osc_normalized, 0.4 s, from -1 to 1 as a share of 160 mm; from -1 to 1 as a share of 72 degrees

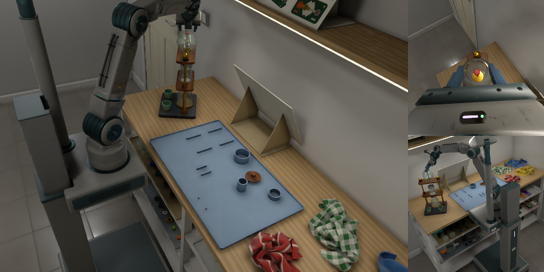R 595 365 449, 30 59 -75, 89 -46 -1, 59. Base. Camera -140 -964 1024, 43 65 -63, 86 -51 7

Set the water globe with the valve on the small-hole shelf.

[-0.003, 0.002, -0.028, 0.000, 0.000, 0.000, 0.04, 0.000, 0.000, 0.000]
